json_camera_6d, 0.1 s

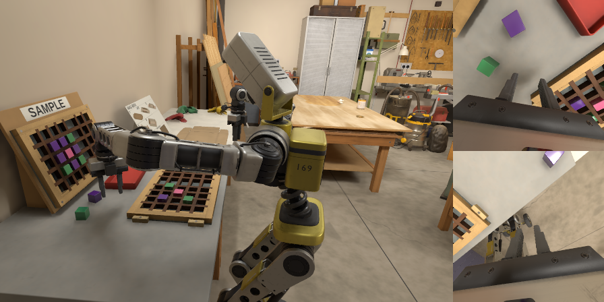R 48 -63 1343, -3 94 34, 48 -29 83, 23. L -385 135 942, -3 94 35, 86 -15 49, 43. Base. Camera 536, 3 -94 -35
{"right": {"position": [0.048, -0.063, 1.343], "rotation": [-0.878, -0.186, 0.442, 0.478, -0.288, 0.830], "gripper": 0.023}, "left": {"position": [-0.385, 0.135, 0.942], "rotation": [-0.513, -0.317, 0.798, 0.858, -0.154, 0.491], "gripper": 0.043}, "base": [0.000, 0.000, 0.000]}

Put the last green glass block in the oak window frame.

{"right": {"position": [0.048, -0.063, 1.343], "rotation": [-0.878, -0.185, 0.442, 0.478, -0.288, 0.830], "gripper": 0.023}, "left": {"position": [-0.434, 0.150, 0.910], "rotation": [-0.240, -0.346, 0.907, 0.970, -0.048, 0.238], "gripper": 0.043}, "base": [0.000, 0.000, 0.000]}
